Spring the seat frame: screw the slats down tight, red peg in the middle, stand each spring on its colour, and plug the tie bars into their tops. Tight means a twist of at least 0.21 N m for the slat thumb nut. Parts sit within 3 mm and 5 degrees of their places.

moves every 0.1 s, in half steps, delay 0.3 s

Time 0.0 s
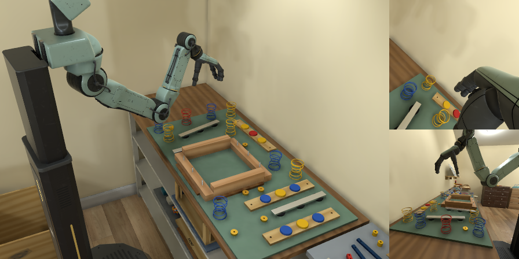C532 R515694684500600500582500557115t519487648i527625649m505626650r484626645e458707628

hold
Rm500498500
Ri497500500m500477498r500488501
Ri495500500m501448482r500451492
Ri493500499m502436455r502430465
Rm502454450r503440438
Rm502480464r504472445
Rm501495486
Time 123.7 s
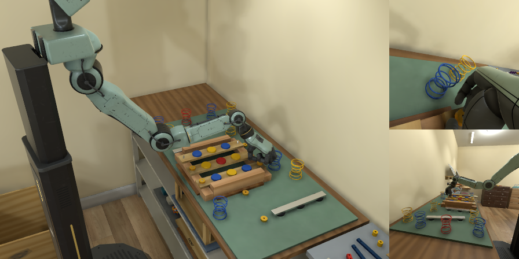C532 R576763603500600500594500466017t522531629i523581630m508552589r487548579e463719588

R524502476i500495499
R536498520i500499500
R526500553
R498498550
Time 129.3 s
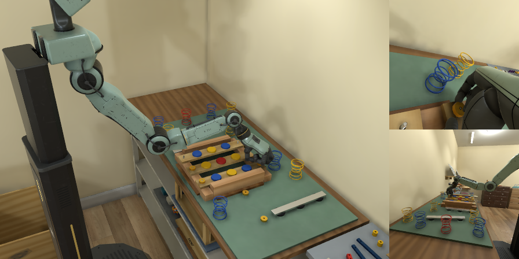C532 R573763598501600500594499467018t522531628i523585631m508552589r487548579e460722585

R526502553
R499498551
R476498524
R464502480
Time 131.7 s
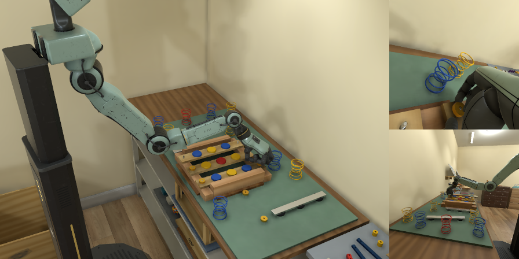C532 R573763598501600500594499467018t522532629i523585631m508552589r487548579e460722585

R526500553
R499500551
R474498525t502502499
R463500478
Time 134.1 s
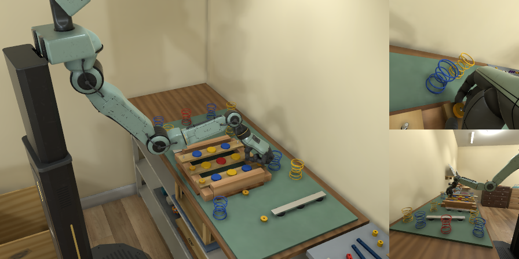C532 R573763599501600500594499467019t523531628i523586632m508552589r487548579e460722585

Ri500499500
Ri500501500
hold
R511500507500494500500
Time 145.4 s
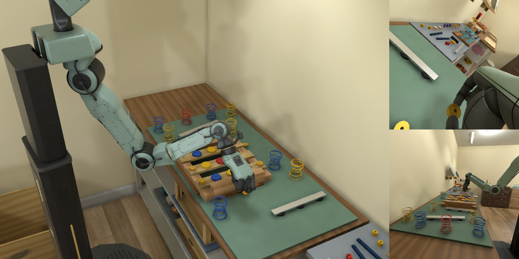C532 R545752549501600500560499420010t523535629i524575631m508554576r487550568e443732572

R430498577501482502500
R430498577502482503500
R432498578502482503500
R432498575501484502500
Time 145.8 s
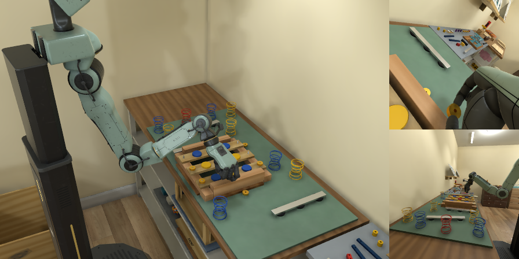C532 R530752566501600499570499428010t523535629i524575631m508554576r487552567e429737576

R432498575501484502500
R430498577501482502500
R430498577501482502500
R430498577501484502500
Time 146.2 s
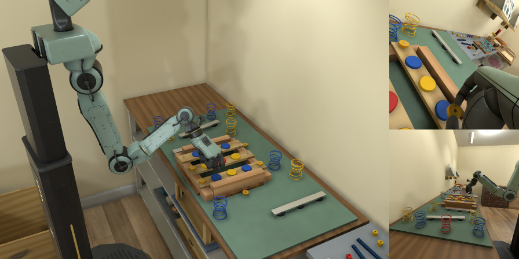C532 R515751582501600500578499438010t523535629i524575631m508554576r487552567e417740577

R433500577501484502500
R434504574501482502500
R442514565502484503500
R454526551502488503500
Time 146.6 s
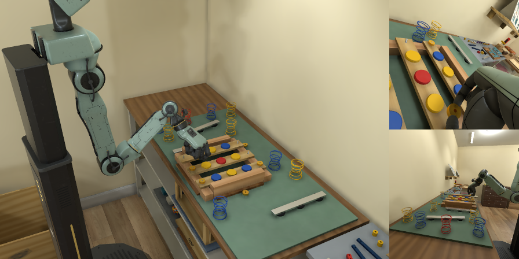C532 R500750599501600499586499448010t523535629i524575631m508554576r487552567e408741576

R473534531
R488534514501496502500
R496520505
hold
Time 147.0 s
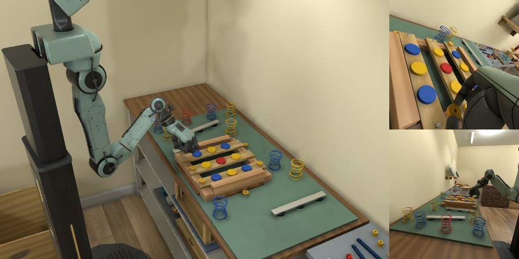C532 R488754612500600500591499458010t523535629i524575631m508554576r487552567e402741572

R500500500
hold
hold
R500504497
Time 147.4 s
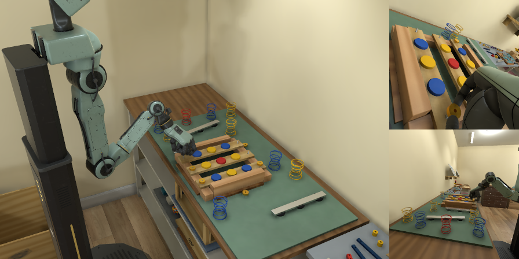C532 R488758613500600500591500459010t523535629i524575631m508554576r487552567e401741571

R500508497
R499508498i501492496m500500499
R500508500
R500508500
R500508500
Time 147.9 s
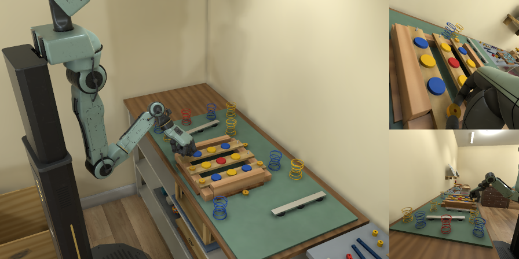C532 R488759613500600500591500459010t523535629i524575631m508554576r487552567e400741571

R500508500
R500510500
R500508500
R499506498
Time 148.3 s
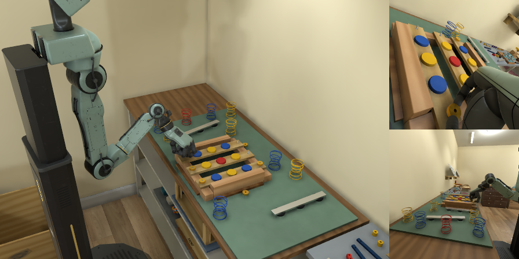C532 R488761613500600500591500459010t523535629i524575631m508554575r487552567e400741570

R500504500
hold
R500500500
hold
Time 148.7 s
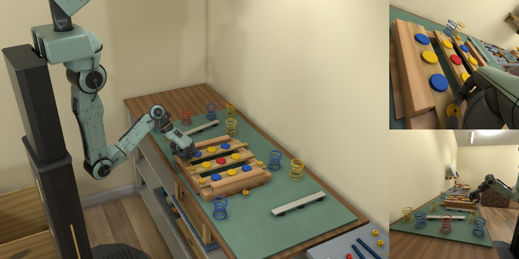C532 R488763613500600500591500459010t523535629i524575631m508554575r487552567e399741570

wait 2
Rt500502499i501496498
Rt499500500i500499500
Rt500499500i500501500
R500502503t500499500
R496502521t500499500i500501500
R489502531t500498500
R480502498500492500500t500496500i500502499
R477502457500482500500t500497500
R495500451t500499500i500497498
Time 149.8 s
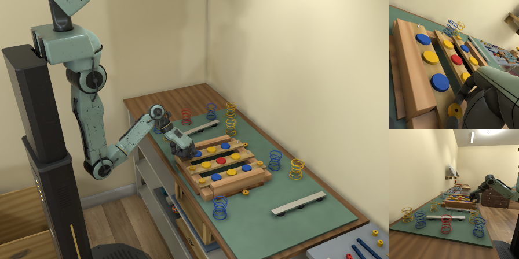C532 R487763615500600500591500458014t522534629i523580632m508554575r487552567e400741571

R523498474500496500500i500496498
R536500520i500500499m500499504r500498503
R527502555i500501500m500499507r500497507
R498500550m500500507r500497508
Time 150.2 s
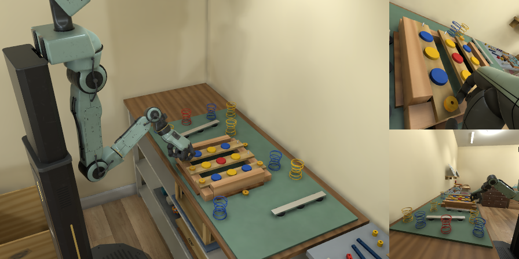C532 R486763609500600500594500466018t522530629i523581630m508554575r487552567e395740567

R473500521m500500506
R464500477m500500505r500500504
R473498445m499499505r500500503
R499502450
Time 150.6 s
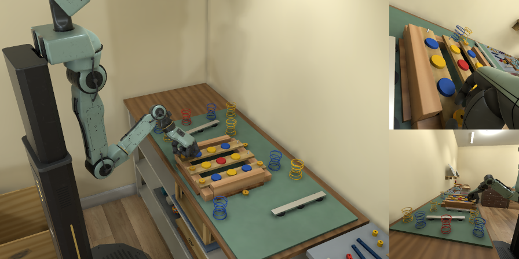C532 R488763617500600500594500466017t522531629i523581630m508553582r487549575e399741570

R526500478i500496499m500500502
R536500520r500500501
R526502553m500500501
R498500550m500500501r500500501
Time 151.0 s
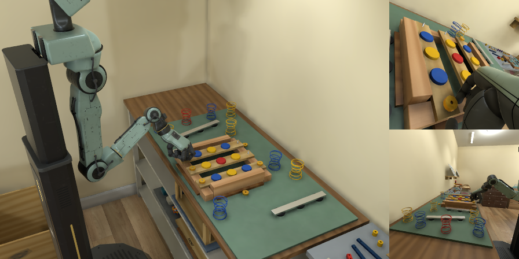C532 R486763609500600500594500466017t522531629i523582630m508552588r487549578e395740567

R473500521t501502499
R466500479
R474498447
R499500450i500497499
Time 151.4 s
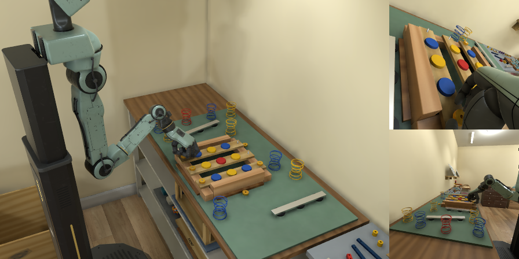C532 R488763617500600500594500466017t522531629i523581630m508552589r487549579e399741570

R524500476
R536500520
R526502553
R498500550
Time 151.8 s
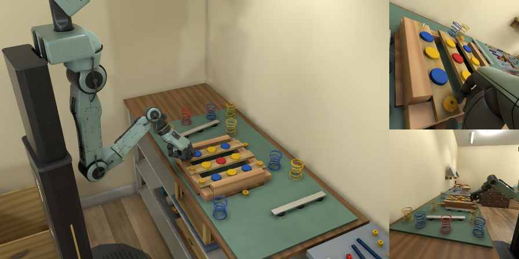C532 R486763609500600500594500466017t522531628i523582630m508552589r487549579e395740567

R474500522
R466498479
R473498445
R500502447
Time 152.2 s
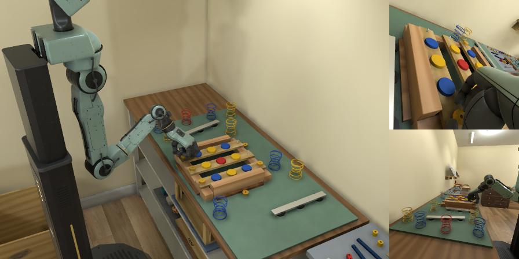C532 R488763617500600500594500466017t522531629i523581630m508552589r487549579e400741570

R526500478i500496499
R534500521
R527502555
R500500548
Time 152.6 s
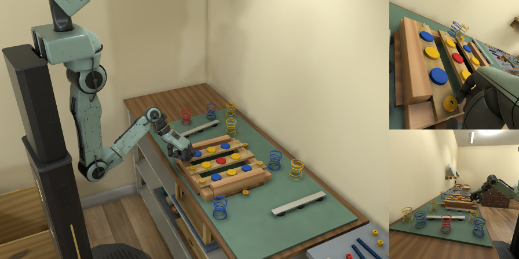C532 R486763609500600500594500466017t522531628i523582630m508552589r487549579e395740567

R473498521
R463498478
R474500447
R499502450i500497499
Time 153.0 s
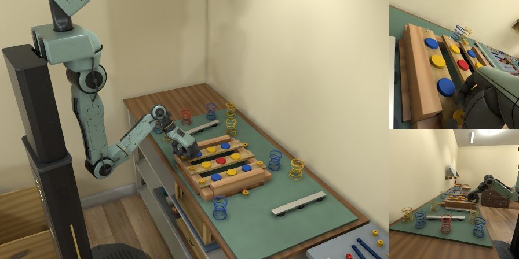C532 R488763617500600500594500466017t522531629i523581630m508552589r487549579e399741570

R526500478i500496499
R536500520i500499500
R526502553
R498500550
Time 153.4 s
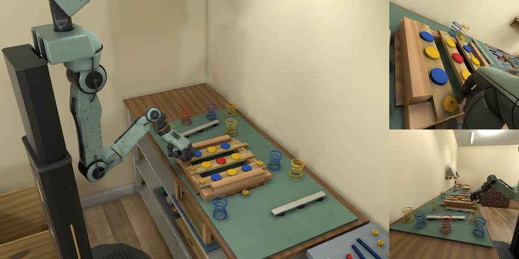C532 R486763609500600500594500466017t522531628i523582630m508552589r487549579e395740567

R474500522
R466500479
R473498445
R498500448
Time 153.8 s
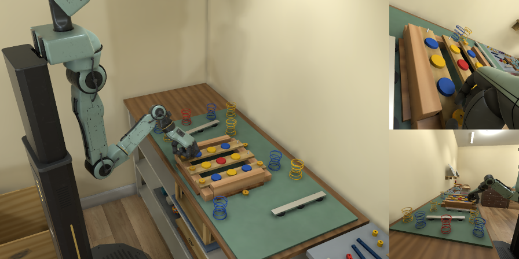C532 R488763617500600500594500466016t522531628i523581630m508552589r487549579e399741570

R526500478
R537500522
R527502555
R498500550
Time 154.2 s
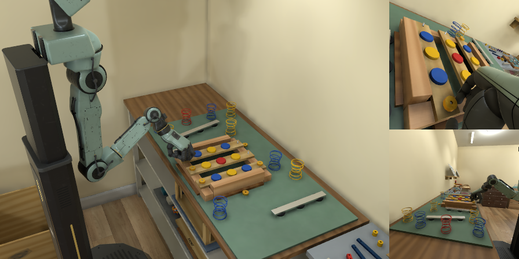C532 R486763609500600500594500466017t522531628i523581631m508552589r487549579e395740567

R473500521
R466500479
R474498447
R500500447
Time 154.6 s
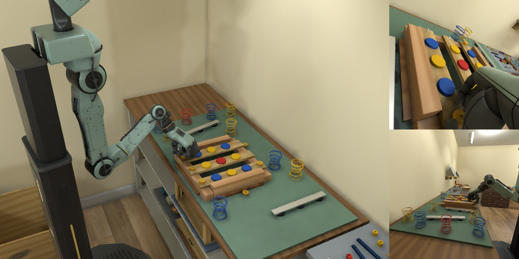C532 R488763617500600500594500466017t522531629i523581631m508552589r487549579e399741570

R524500476
R534500521
R527502555
R500500548
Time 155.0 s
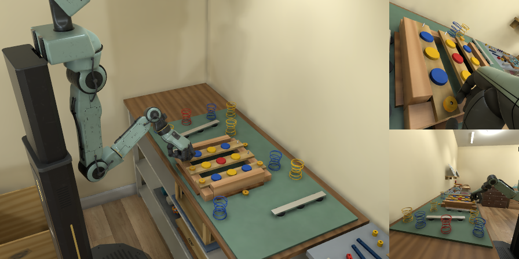C532 R486763609500600500594500466017t522531628i523582631m508552589r487549579e395740567

R474500522
R466500479
R473498445
R498500448
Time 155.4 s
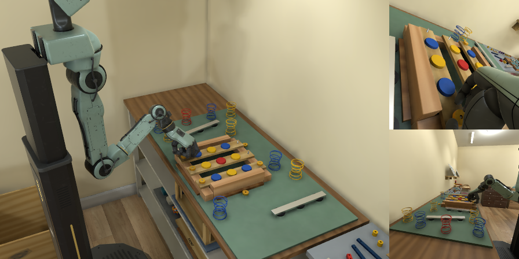C532 R488763617500600500594500466017t522531629i523581631m508552589r487549579e399741570

R526500478
R536500520
R527502555
R500500548
